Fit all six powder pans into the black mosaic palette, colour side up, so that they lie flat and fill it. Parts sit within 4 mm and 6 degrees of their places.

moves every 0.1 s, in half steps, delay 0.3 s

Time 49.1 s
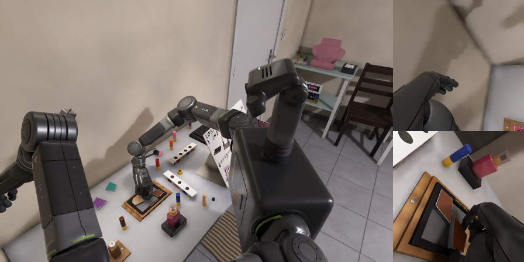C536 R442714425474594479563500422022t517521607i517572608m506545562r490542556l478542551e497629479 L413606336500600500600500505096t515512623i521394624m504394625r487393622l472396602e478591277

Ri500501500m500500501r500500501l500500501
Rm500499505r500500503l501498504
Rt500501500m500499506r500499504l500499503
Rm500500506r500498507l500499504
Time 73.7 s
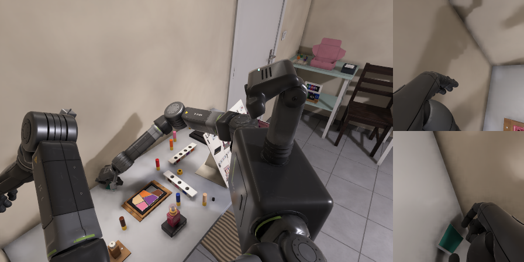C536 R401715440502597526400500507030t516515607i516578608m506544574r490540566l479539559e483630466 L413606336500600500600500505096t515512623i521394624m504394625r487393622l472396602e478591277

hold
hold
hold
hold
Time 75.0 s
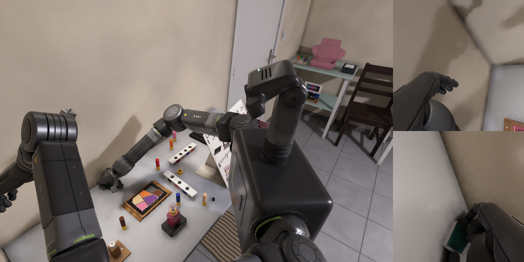C536 R401718440502597526400500507025t517519606i517575608m506544574r490540566l479539559e483632464 L413606336500600500600500505096t515512623i521394624m504394625r487393622l472396602e478591277

Rt500506499i501494498l501500497
Rm500500497r500500497
Rt500506499i501494499m500500497r500500497l501501497
Rm500500497r500500497
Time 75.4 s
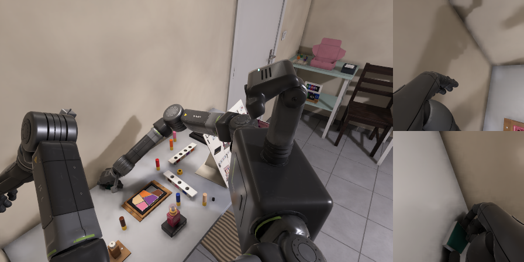C536 R402718440502597526400500507024t516519606i517574607m506544572r490540564l479539558e483632465 L413606336500600500600500505096t515512623i521394624m504394625r487393622l472396602e478591277

Rm500500497r500500497l500500498
Rm500500497r500500497l500500498
hold
R502488500m500500497r500501498l500501498
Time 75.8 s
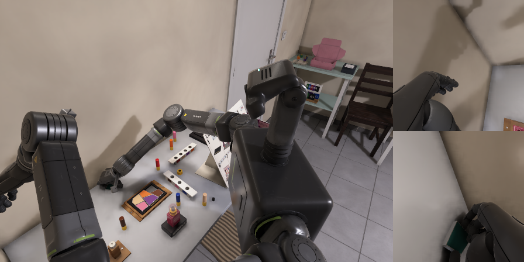C536 R402718440502597526400500507024t516520606i517573608m506544568r491540560l479540555e483632465 L413606336500600500600500505096t515512623i521394624m504394625r487393622l472396602e478591277

R502474500500502500500
R506456501496512503500
R513442501489526506500m500501498r499501499l500501499
R523436503482540510500
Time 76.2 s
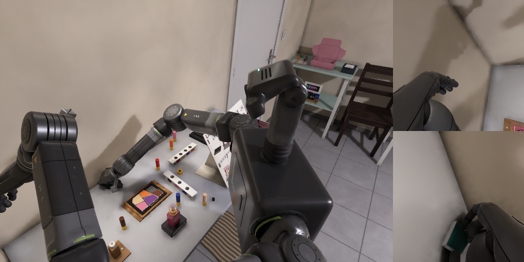C536 R401716440502597526400500508024t516520606i517573608m506544565r491540558l479540552e483631465 L413606336500600500600500505096t515512623i521394624m504394625r487393622l472396602e478591277

R536438507476554511500e523478530
R551450508471562510500r500501499e525484530
R558464504471564506500e526494527
R563480499471564500500e521500520
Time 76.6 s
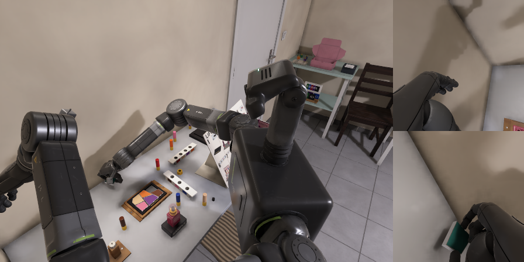C536 R406704441501599514406496534024t516520606i517573608m506545563r490541557l478541551e487627471 L413606336500600500600500505096t515512623i521394624m504394625r487393622l472396602e478591277

R562488493474566495500e513502512
R561494489478568490500e502504502
R560496485483566485500e492506491
R559498482486566480500e487506486
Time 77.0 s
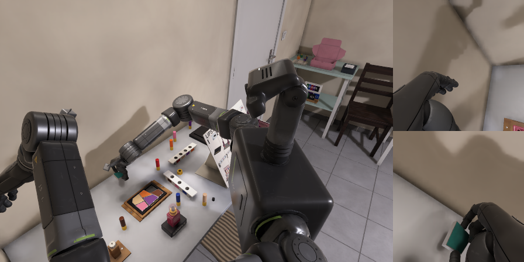C536 R418699441500600493432505573024t516520606i517573608m506545563r490542556l478541551e492626476 L413606336500600500600500505096t515512623i521394624m504394625r487393622l472396602e478591277

R559500480491568475500
R559500482497566474500
R561502481504566471500
R564506483510564471500
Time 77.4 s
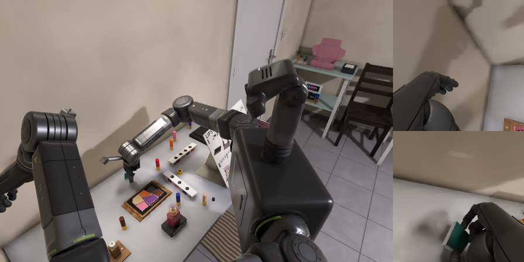C536 R430699437505598481476520595024t516520606i517573608m506545563r490542556l478541551e490627474 L413606336500600500600500505096t515512623i521394624m504394625r487393622l472396602e478591277

R564510485514564470500e475508470
R561520489515558474500e474498471
R552530493516550478500e476490474
R538536498513540485500e479492476
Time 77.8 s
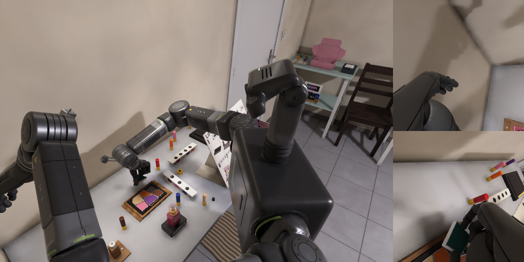C536 R443700434515597482525514596024t516520606i517573608m506545563r490542556l478541551e486630469 L413606336500600500600500505096t515512623i521394624m504394625r487393622l472396602e478591277

R522536499510528490500e483504477
R510528500505514495500e490510484
R506522499502506498500
R504512497
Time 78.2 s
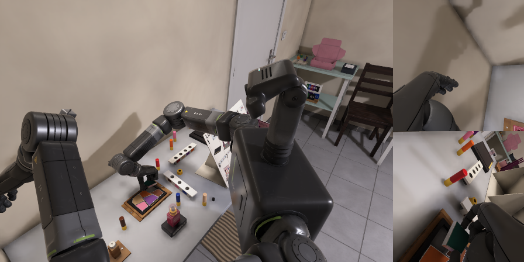C536 R451707434521597486553501585024t516520606i517573608m506545563r490542556l478541551e482629464 L413606336500600500600500505096t515512623i521394624m504394625r487393622l472396602e478591277

R502506498
R502500498
hold
hold
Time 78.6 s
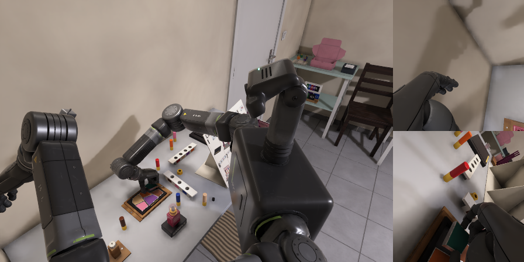C536 R452711434522597486556500583024t516520606i517573608m506545563r490542556l478541551e481631463 L413606336500600500600500505096t515512623i521394624m504394625r487393622l472396602e478591277

R502502500
R500506498498500502500
R500508498
R502506498
R504504497t501506498r500501499
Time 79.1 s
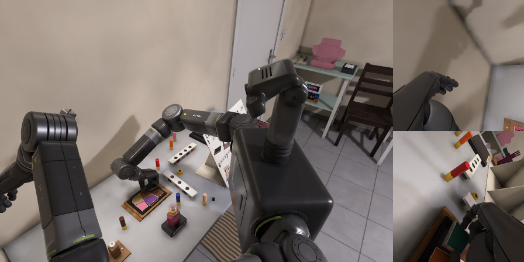C536 R452712434522597486556500583024t516520606i517573608m506545563r490542556l478541551e482631463 L413606336500600500600500505096t515512623i521394624m504394625r487393622l472396602e478591277

hold
R502498498
hold
hold
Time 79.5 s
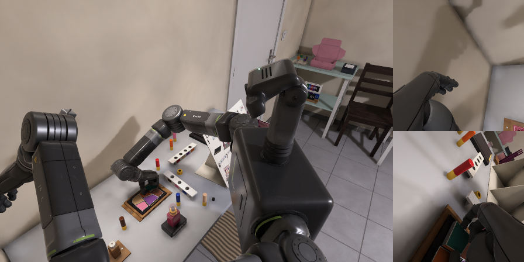C536 R452713434521597485556501583024t516520606i517573608m506545563r490542556l478541551e482632463 L413606336500600500600500505096t515512623i521394624m504394625r487393622l472396602e478591277

hold
Rt500503500i500497499
Rt499500500i500499500
Rt500499500i500501500
Rt499498500i500501500
Rt499498500i500502500
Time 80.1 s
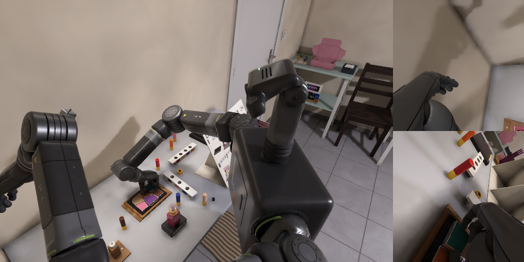C536 R452714434521597485556501583024t517520606i517574608m506545563r490543556l478541551e481632463 L413606336500600500600500505096t515512623i521394624m504394625r487393622l472396602e478591277

hold
Rt500499500m500500501r500500501
Rm500499505r500497503l500499504
Rm500500506r500498506l500499503
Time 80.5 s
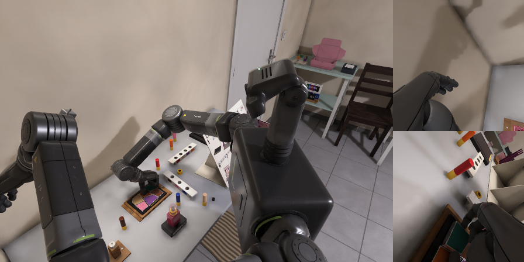C536 R452713434521597485556501583027t516518606i517576608m506545563r490543556l478541551e481632463 L413606336500600500600500505096t515512623i521394624m504394625r487393622l472396602e478591277

Rm500500506r500499504l501498506
Rm500500506r500500506l501499504
Rm500499505l501499504
Rr500500504l500500502
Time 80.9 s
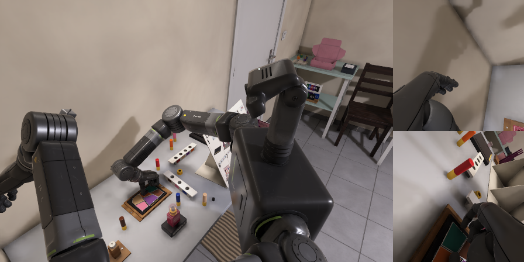C536 R452713434521597485556501583028t516517607i517577608m506544568r490540560l478540554e481632463 L413606336500600500600500505096t515512623i521394624m504394625r487393622l472396602e478591277

R502490498t500498501i499502500m500500502l500500502
R502478498l500500501
R499458494e495472503
R495438487e487452499
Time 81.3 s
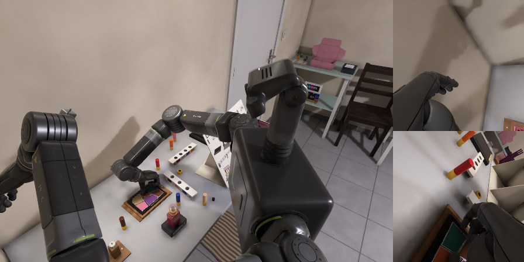C536 R452713434521597485556501583028t516517607i517577608m506543573r490540565l479539559e481632463 L413606336500600500600500505096t515512623i521394624m504394625r487393622l472396602e478591277

R489430478e479442486
R484434473e477440478
R484446471502500500500e475446470
R486458474e480454472
